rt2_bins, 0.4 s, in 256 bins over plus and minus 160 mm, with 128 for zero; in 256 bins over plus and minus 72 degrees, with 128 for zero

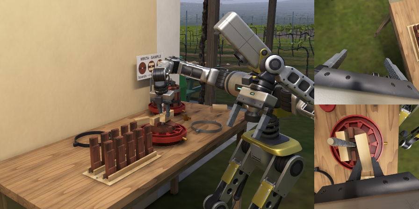R 395 -232 164, -20 -15 -97, -60 80 0, 29. L 428 379 286, 44 0 -90, 0 -100 0, 110. Base. Camera 1029 1069 598, -40 -88 -26, -91 42 -1

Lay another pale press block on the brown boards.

0 117 106 108 128 128 117 210 128 128 128 128 128 128 0 128 128 128
